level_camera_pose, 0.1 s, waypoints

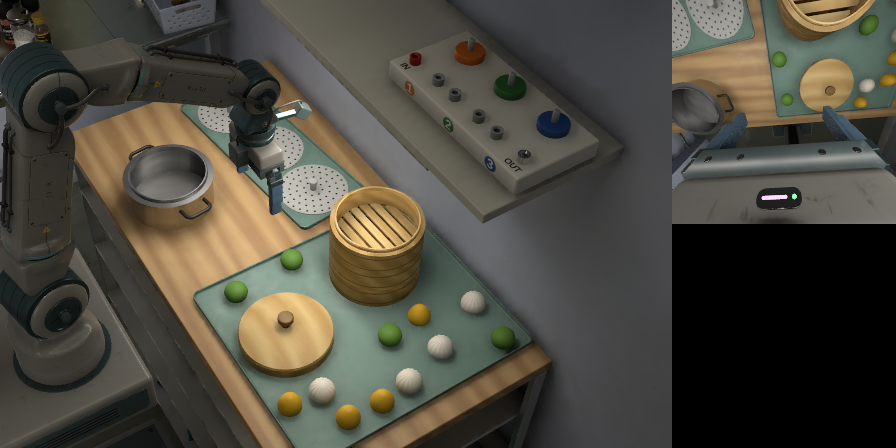R -115 1173 1164, 0 100 0, 53 0 -85, 110. Base. Camera 1442, 1 74 68, 100 -2 0
R471793541500600500553500415110 B500500500

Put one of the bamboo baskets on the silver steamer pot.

R473793541 B500500499
